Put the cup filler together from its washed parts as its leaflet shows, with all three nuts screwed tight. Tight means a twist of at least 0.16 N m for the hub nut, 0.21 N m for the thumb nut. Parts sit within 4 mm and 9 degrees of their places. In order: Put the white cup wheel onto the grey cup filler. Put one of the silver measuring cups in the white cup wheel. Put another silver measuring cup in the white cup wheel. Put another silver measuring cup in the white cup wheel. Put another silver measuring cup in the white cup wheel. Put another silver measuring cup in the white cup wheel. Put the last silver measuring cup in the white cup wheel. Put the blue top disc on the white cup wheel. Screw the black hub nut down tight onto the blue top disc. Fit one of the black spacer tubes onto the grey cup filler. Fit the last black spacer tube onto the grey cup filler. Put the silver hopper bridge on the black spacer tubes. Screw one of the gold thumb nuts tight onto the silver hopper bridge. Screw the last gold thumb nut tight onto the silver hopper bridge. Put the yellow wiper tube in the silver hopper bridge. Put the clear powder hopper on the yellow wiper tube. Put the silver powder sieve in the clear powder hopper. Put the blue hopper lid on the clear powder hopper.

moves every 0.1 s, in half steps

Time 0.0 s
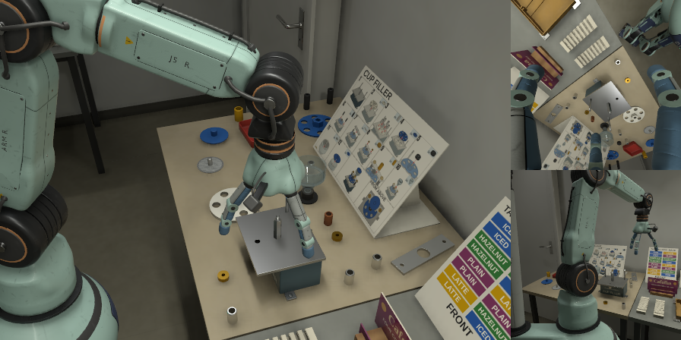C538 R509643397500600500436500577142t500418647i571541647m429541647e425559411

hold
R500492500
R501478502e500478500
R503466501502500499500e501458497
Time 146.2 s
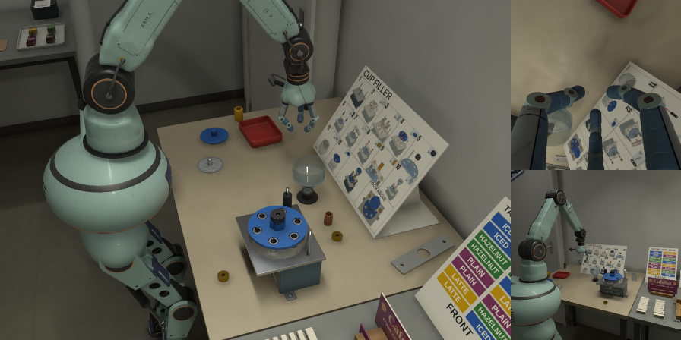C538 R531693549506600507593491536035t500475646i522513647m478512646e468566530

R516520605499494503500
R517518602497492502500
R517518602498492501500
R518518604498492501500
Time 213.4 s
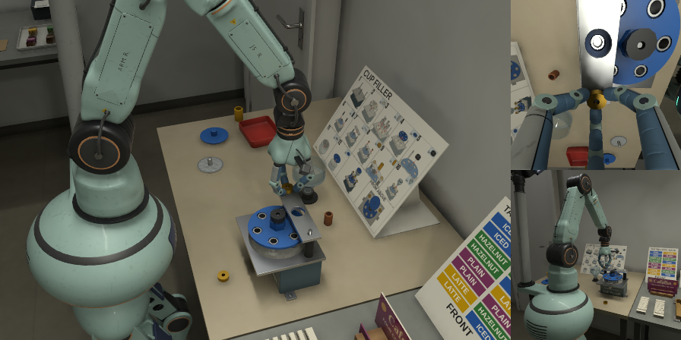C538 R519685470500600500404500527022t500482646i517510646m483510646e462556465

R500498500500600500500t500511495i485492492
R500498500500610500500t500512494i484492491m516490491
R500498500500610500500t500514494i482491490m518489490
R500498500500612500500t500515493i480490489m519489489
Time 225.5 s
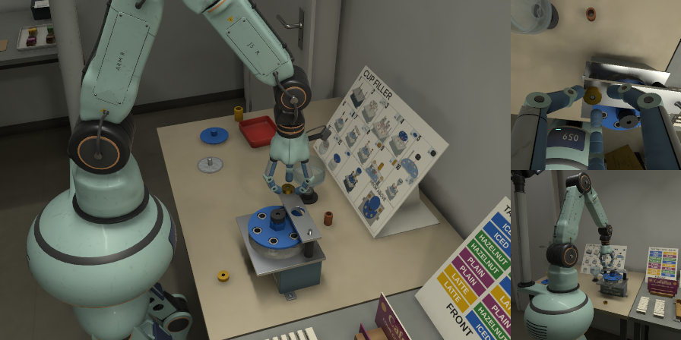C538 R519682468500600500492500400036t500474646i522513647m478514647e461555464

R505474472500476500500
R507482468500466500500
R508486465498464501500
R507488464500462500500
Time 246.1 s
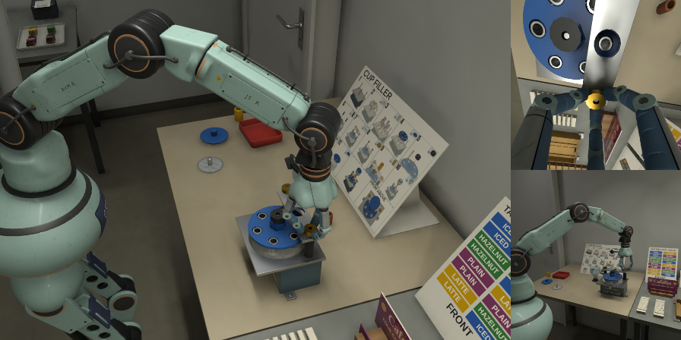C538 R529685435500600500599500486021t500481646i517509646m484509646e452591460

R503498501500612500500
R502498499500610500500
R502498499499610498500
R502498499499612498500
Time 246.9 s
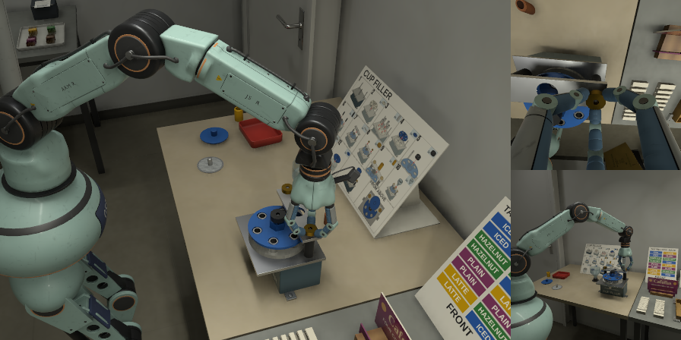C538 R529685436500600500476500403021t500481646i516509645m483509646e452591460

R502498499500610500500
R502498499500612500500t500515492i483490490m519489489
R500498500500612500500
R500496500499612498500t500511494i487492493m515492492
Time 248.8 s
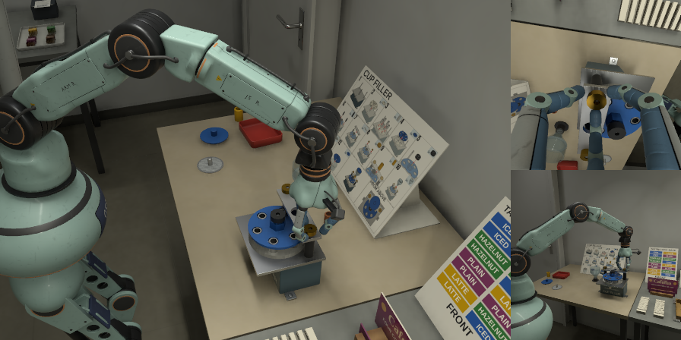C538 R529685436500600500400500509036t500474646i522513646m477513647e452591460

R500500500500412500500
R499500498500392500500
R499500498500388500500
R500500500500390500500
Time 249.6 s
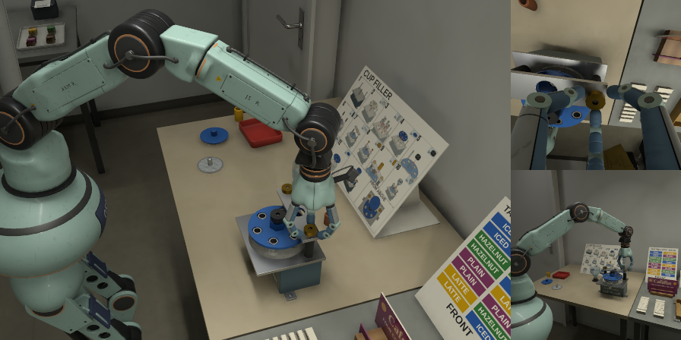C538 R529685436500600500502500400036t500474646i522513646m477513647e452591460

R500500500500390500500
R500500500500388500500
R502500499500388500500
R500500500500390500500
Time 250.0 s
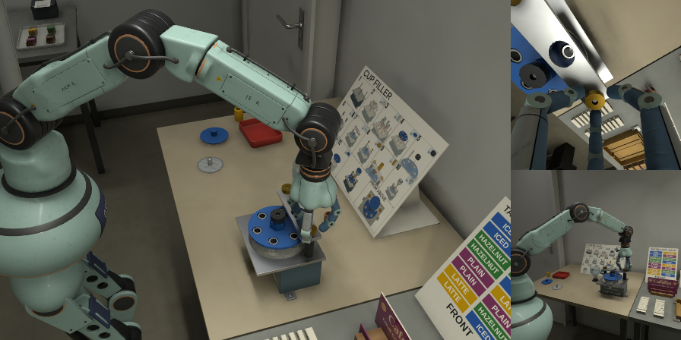C538 R529685435500600500576500435036t500474646i522513646m477513647e452591460

R500500500500388500500
R500500500500390500500
R500500500500390500500
R500500500500390500500
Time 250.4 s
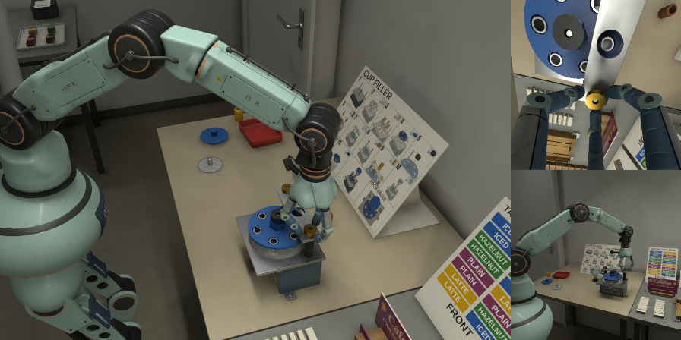C538 R529685435500600500599500513036t500474646i522513646m477513647e452591460

R500500500500390500500
R500500500500390500500
R500500500499388498500
R500500500499390498500
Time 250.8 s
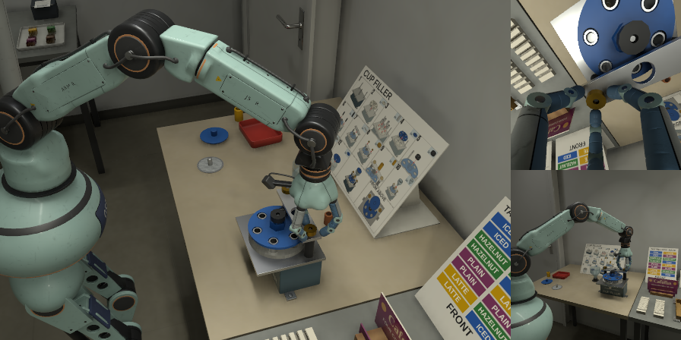C538 R529685435501600500557499582036t500474646i522513646m477513647e452591460

R500500500498388501500
R500500500498388501500
R500500500500390500500
R500500500500390500500
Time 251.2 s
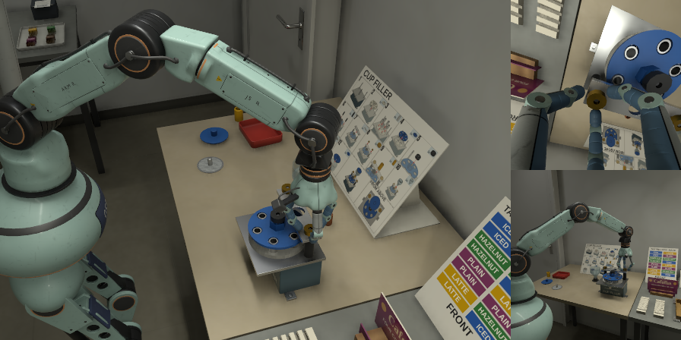C538 R529685435500600500477500597036t500474646i522513646m477513647e452591460

R500500500500388500500t500506500i496497500m505497500
R500500500500388500500t500503500i499499500m502499500
R500500500500398500500t500506498i492495497m509495497
R500500500499436498500t500505500i496498500m505498500
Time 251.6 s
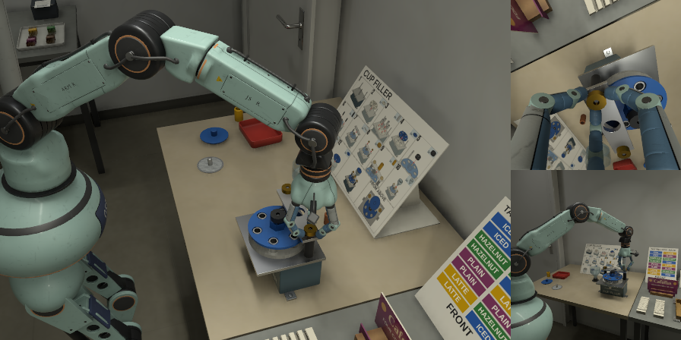C538 R529686435500600500416500554025t500479646i518510645m482510646e452592460

Rt500504501
Rt500499500i500500501m501500500
Rt500504497i492494495m509495495
R500502500501508502500t500511494i484490491m517491490
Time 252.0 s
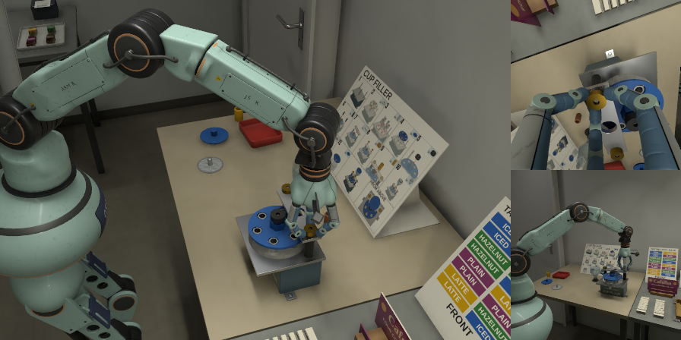C538 R529685436500600500414500551023t500481646i517510646m483509646e452591460

R500500500500546500500t500514493i481489488m520490488
R502498499500588500500i482490490m519491490
R500498500500608500500t500512494i482491490m518490490
R500498500500612500500
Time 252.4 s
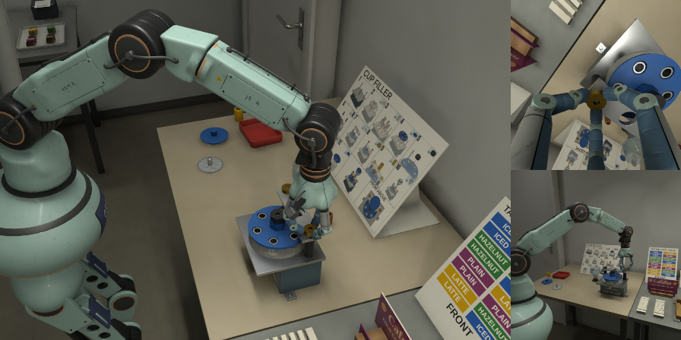C538 R529686436500600500463500593022t500482645i517509645m484510645e452591460

R500498500500610500500m517489490
R500498500500610500500
R500498500500612500500
R500498500500612500500
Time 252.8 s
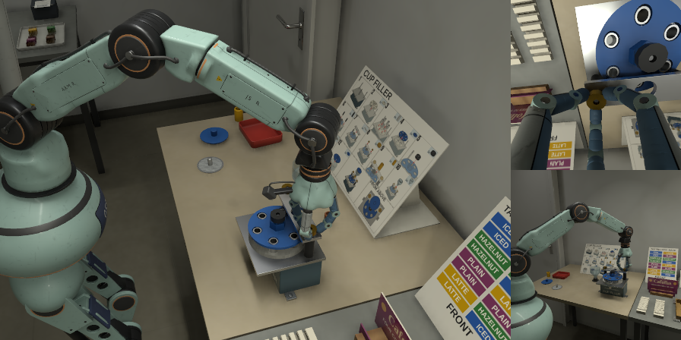C538 R529686435500600500544500590022t500482645i517509645m484509645e452591460

R500498500500612500500
R500498500502610499500
R500498500502612499500
R500498500500612500500
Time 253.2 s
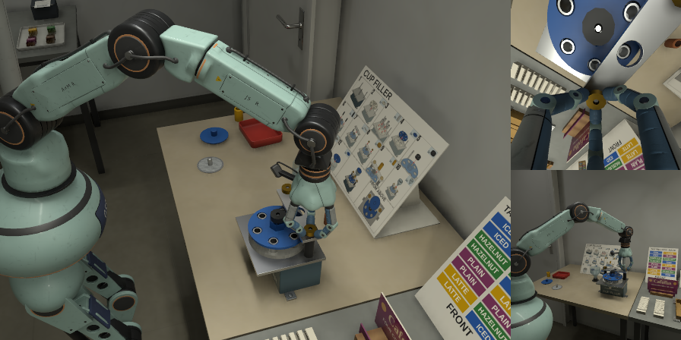C538 R529686435500600500596500528022t500481645i517509645m484509645e452591460

R503498501500610500500
R503498501500610500500i481492490
R500498500500612500500
R500498500500612500500
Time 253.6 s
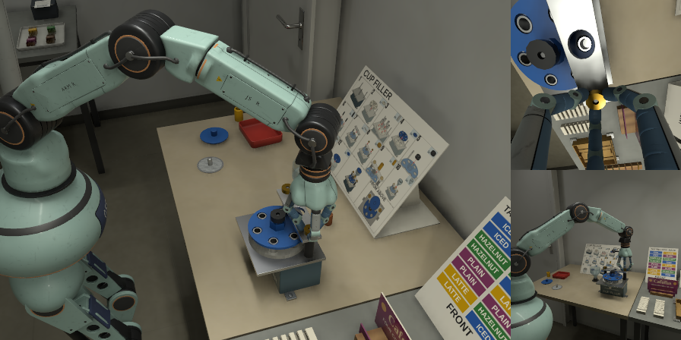C538 R529686435500600500585500447022t500481645i517509645m484508645e452592460

R502498499500610500500
R502498499500610500500
R502498499499612498500
R502498499499612498500
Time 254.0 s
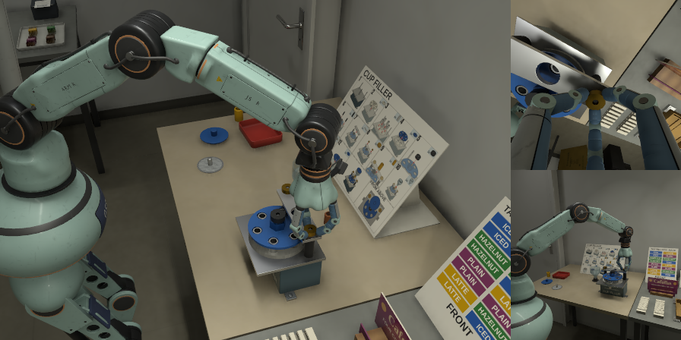C538 R529686435500600500518500402022t500481645i516509645m483508645e452592460

R502498499500612500500
R502498499500612500500
R502498499499610498500
R500498500499610498500
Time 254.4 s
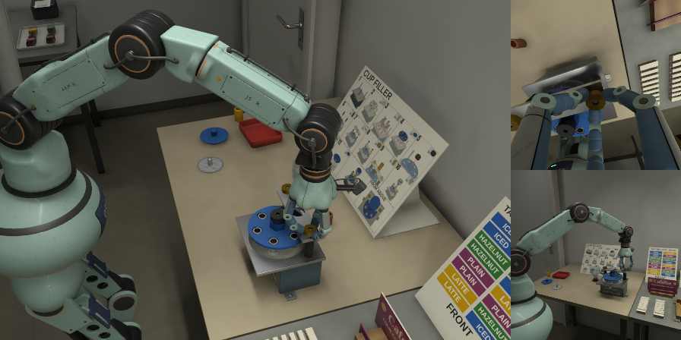C538 R529686435500600500439500421022t500481645i516509645m483508646e452592460

R502498499500612500500
R502498499500610500500t500510496i487493493m514494493
R502498499500610500500t500503499i496498498m505498498
R500498500500604500500t500499500i501500500m499500500
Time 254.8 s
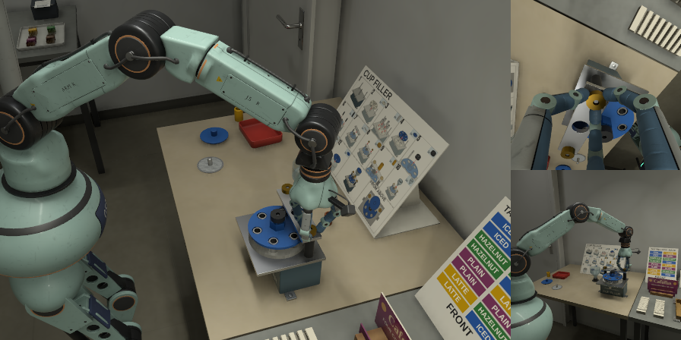C538 R529686435500600500400500491023t500481645i517510646m482509646e452592460

R500498500500566500500t500496500i502501500m497501500
R500498500500524500500t500496500i502501500
hold
Rt500499500i501501500
Rt500499500i502501500m498501500
R500502500t500498500i502502500m498502500
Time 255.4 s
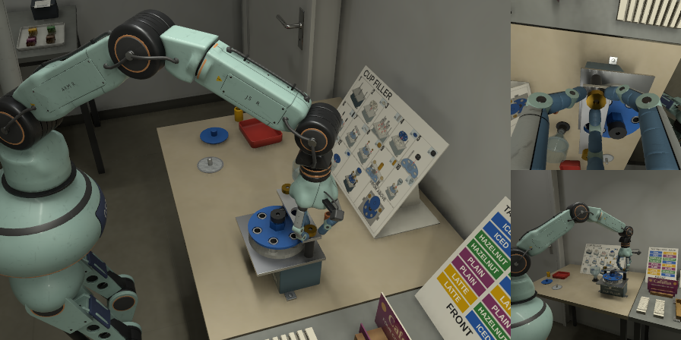C538 R529685435500600500401500511030t500477645i520511646m479510646e452592460

R500502500500492500500t500498501i502502501
R500502500500454500500t500498501i502501501
R500500500500412500500m499501501
R500500500500394500500
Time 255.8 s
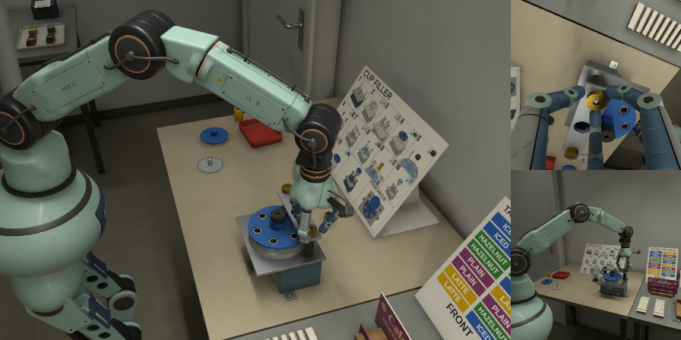C538 R529686435500600500403500477035t500475646i522513647m478512646e452592460

R500500500499390498500
R500500500499388498500
R500500500500388500500
R500500500501388502500
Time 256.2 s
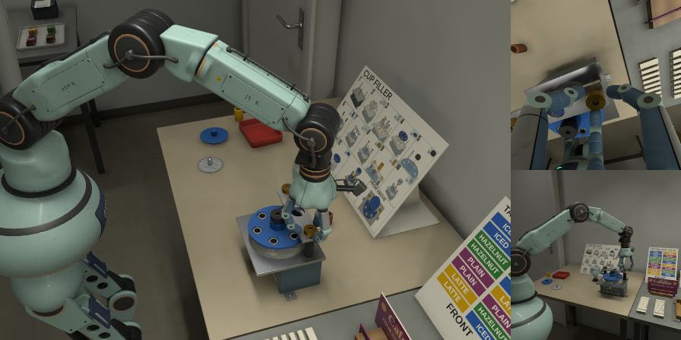C538 R529686436500600500452500412035t500474646i522512647m477513647e452591460

R500500500500390500500
R500500500500390500500
R500500500500388500500
R500500500500390500500
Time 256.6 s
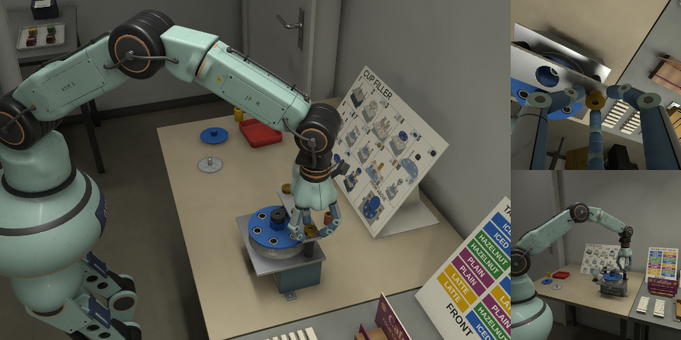C538 R529686436500600500533500405035t500474646i522512647m477513647e452592460

R500500500500388500500
R500500500500390500500
R500500500500390500500
R500500500500390500500
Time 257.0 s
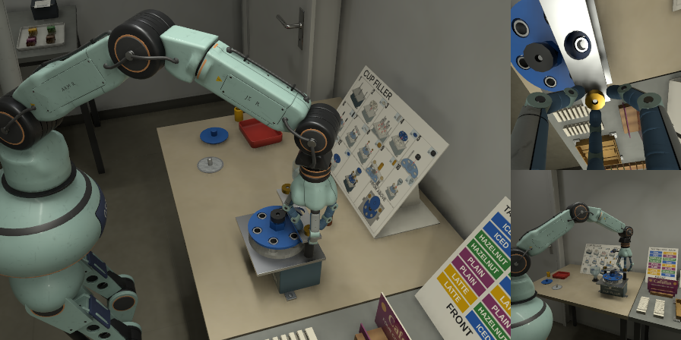C538 R529686436500600500592500462035t500474646i522512647m477513647e452591460

R500500500500390500500
R500500500498388501500
R500500500498390501500
R500500500500390500500
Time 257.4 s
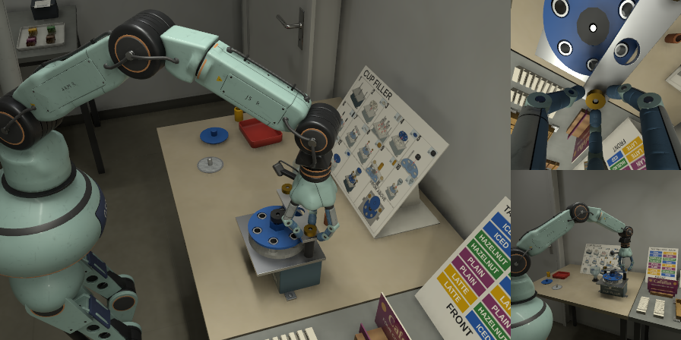C538 R529686435500600500594500533035t500474646i522512647m477513647e452592460

R500500500500388500500
R500500500500390500500
R500500500500388500500
R500500500500390500500
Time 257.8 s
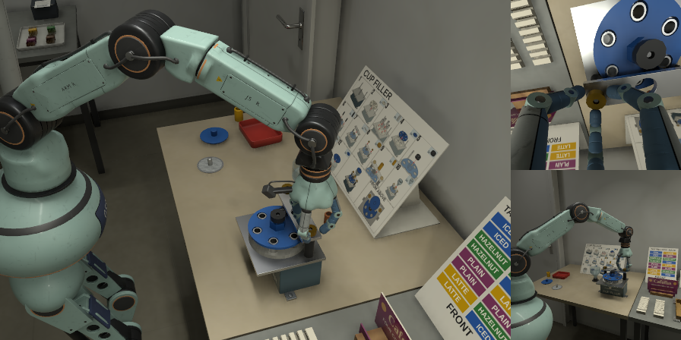C538 R529686435500600500529500596035t500474646i522512647m477513647e452592460

R500500500500390500500
R500500500500388500500
R500500500500390500500t500506500i495497500m506497500
R500500500499390498500t500502500i498499499m503499499
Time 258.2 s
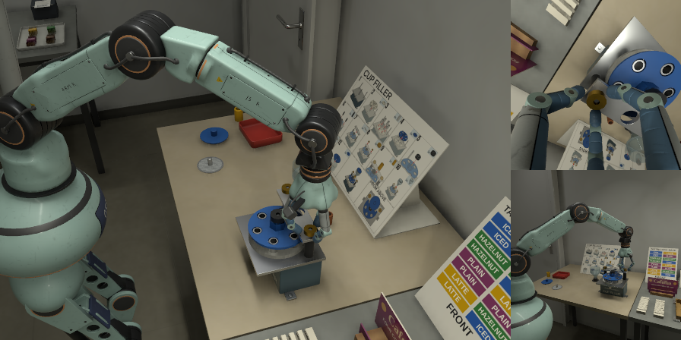C538 R529686435500600500448500586034t500475646i521512647m478512647e452592460

R500500500499396498500t500506498i491495497m510495496
R500500500500436500500t500505500i496498500m505497500
R500500500500478500500t500504501i501501501m499501501
Rt500499501i499499500m501500500
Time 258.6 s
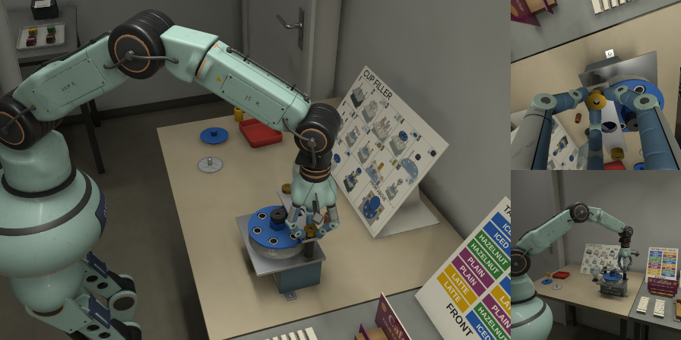C538 R529686436500600500414500551024t500481646i518511646m482509646e452591460

Rt500504497i491494495m510495495
R500502500500508500500t500511494i483489490m518490490
R500500500500546500500t500514493i481489489m519489489
R500498500500588500500
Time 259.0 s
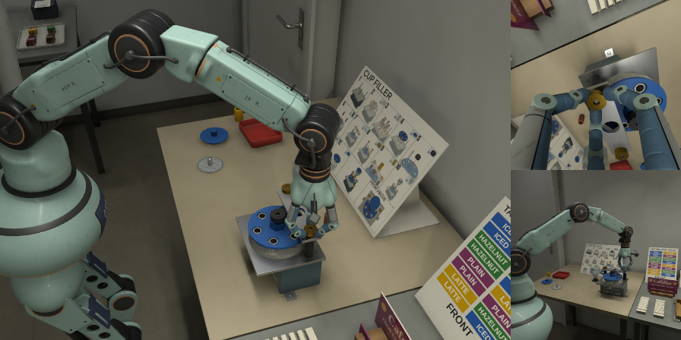C538 R529686436500600500422500562022t500482645i517509645m484509646e452591460

R500498500500608500500t500512494m517490490
R500498500500610500500i481491490
R500498500500612500500
R500498500500612500500
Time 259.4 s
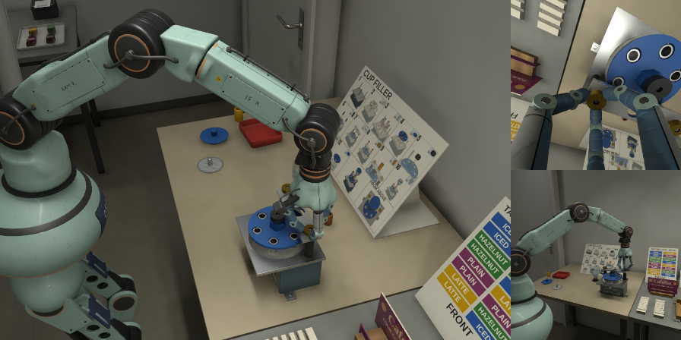C538 R529686435500600499492501600022t500482645i517509645m484509645e452591460

R500498500500612500500
R502498499502610499500
R502498499502612499500
R500498500500612500500
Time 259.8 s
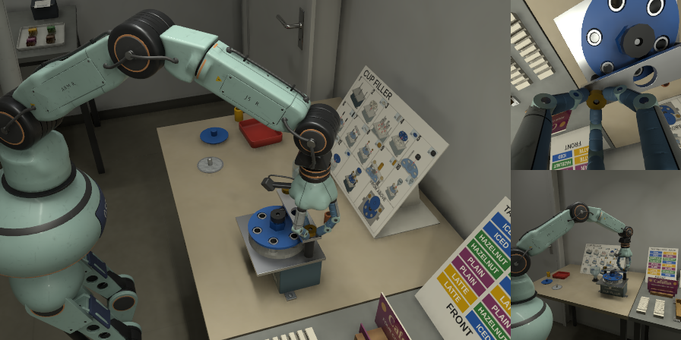C538 R529686435500600500569500572022t500482645i517509646m484509645e452591460

R501498502500612500500
R503498501500610500500
R502498499502610499500
R502498499502610499500
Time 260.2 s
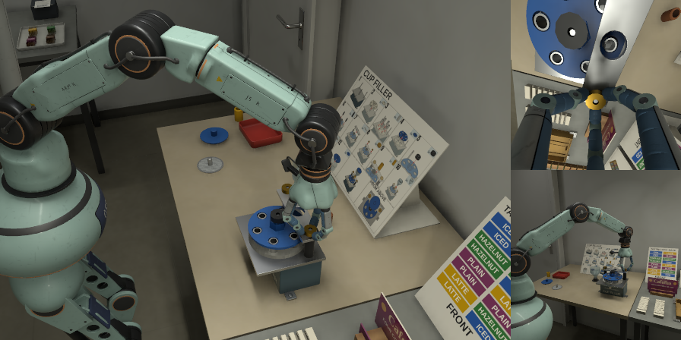C538 R529686435500600500600500497022t500481646i517508645m484508645e452592460

R502498499500610500500
R502498499500610500500i481493490m516490490
R502498499500610500500
R502498499500610500500
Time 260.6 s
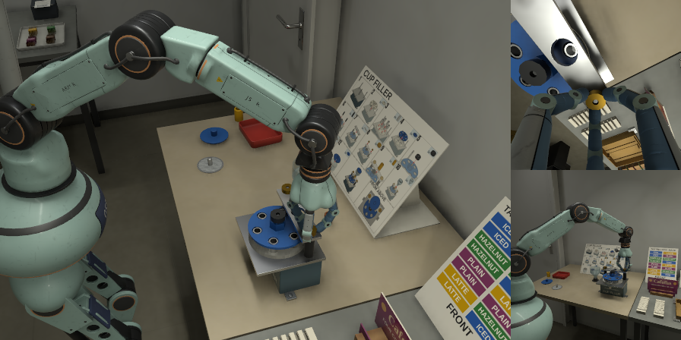C538 R529686436500600500565500424022t500481646i516509645m483508645e452592460

R502498499499612498500
R500498500499612498500
R500498500500610500500i483491491m518492490
R500498500500612500500
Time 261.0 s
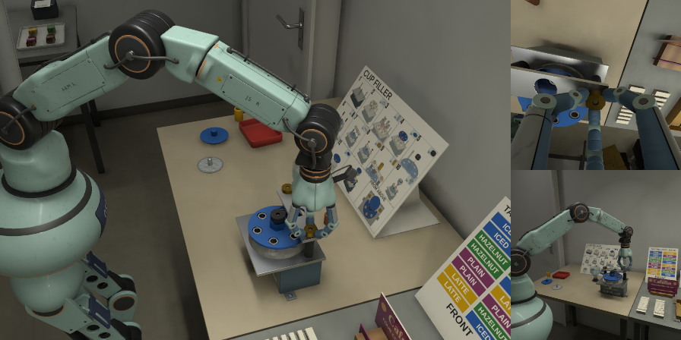C538 R529686436500600500487500401022t500481645i515510645m482508645e452592460

R500498500500612500500
R500498500500610500500
R502498499500610500500
R502498499499612498500t500510496i487493493m514493493
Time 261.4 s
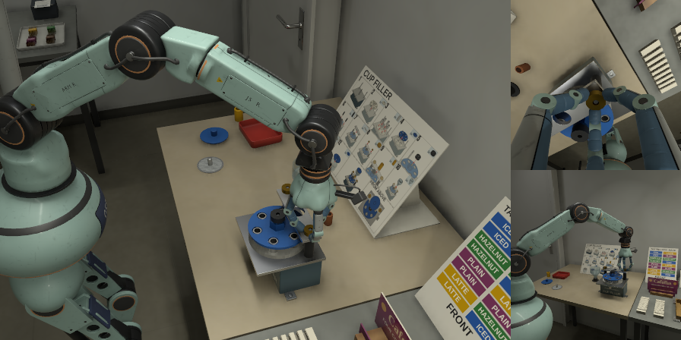C538 R529686435500600500417500444022t500481645i516509646m483508646e452592460

R500496500499610498500t500503499i495498498m505497498
R500496500500602500500t500499500i501500500m499500500
R502498499500564500500t500497500i503501500m497501500
R500500500500524500500t500496500i503502500m497501500
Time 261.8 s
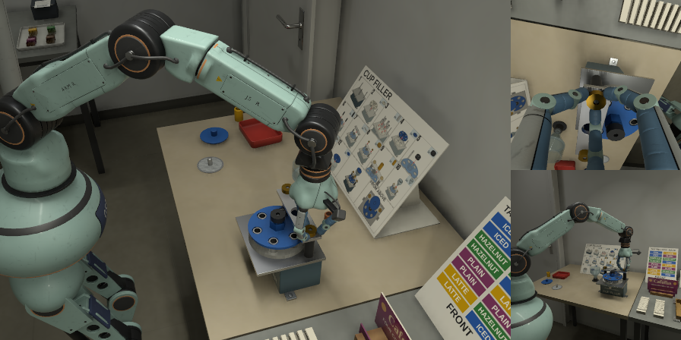C538 R529686435500600500400500509026t500480646i518510646m480510646e452591460

hold
Ri501501500
R500500500t500498500i502501500m499501500
Ri502501500m499502500
R500500500500492500500t500498500
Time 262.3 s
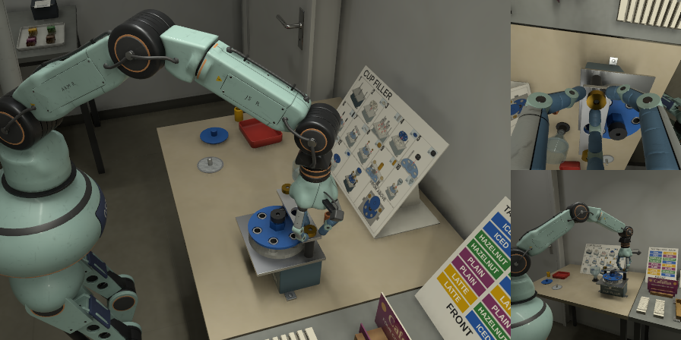C538 R529686435500600500401500511032t500476646i521512646m479511646e452591460

R500502500500454500500
R500502500500412500500i501500500
R500500500500392500500t500499500m499501500
R500498500500388500500t500499500
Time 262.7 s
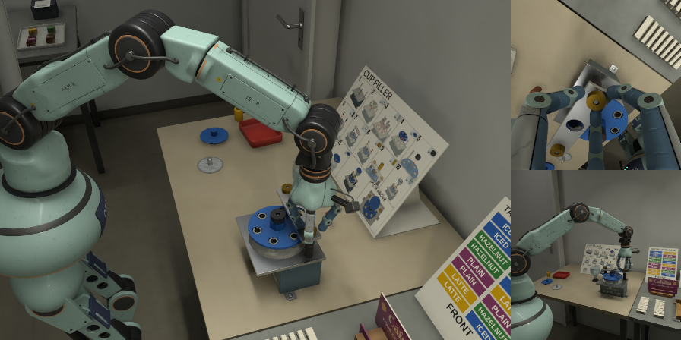C538 R529686435500600500410500457035t500474646i522512646m478512646e452592460

R500500500500390500500t500500501
R500500500500390500500
R500500500500390500500
R500500500500390500500
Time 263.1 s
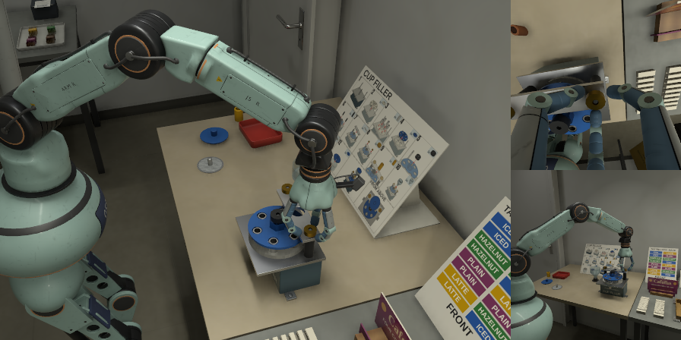C538 R529686435500600500471500404036t500474647i522512646m477513646e452592460

R500500500500390500500
R500500500500388500500
R500500500500388500500
R500500500500390500500
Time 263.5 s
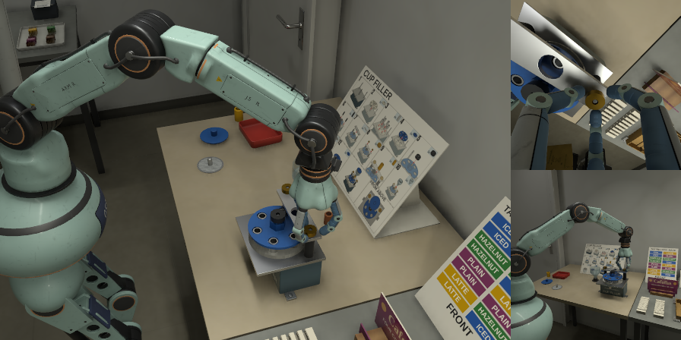C538 R529686435500600500552500415036t500474647i522512646m477513646e452592460

R500500500500390500500
R500500500500390500500
R500500500500388500500
R500500500500388500500
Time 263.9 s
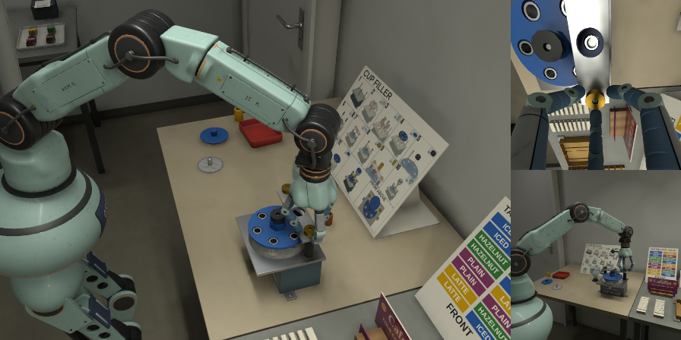C538 R529686436500600500598500481036t500474647i522512646m477513646e452591460

R500500500498390501500
R500500500498390501500
R500500500500390500500
R500500500500390500500
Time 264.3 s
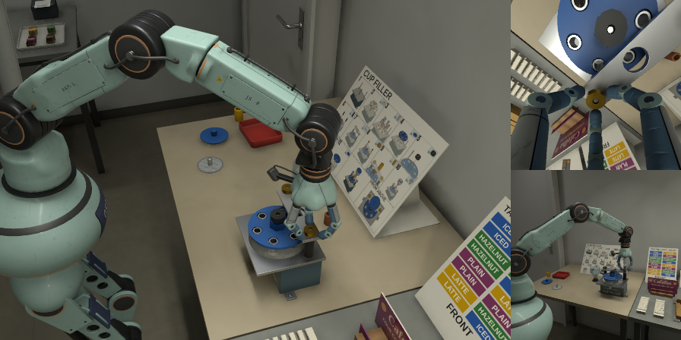C538 R529686435500600500580500561036t500474647i522512646m477513646e452592460

R500500500500390500500
R500500500500388500500
R500500500500388500500
R500500500500388500500
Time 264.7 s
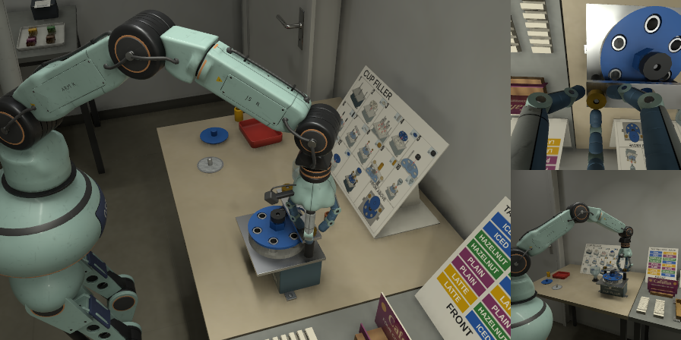C538 R529686435500600500509500600036t500474647i522512646m477513646e452592460

R500500500500388500500
R500500500500388500500t500505500i496498500m504498500
R500500500499388498500
R500500500499396498500t500506499
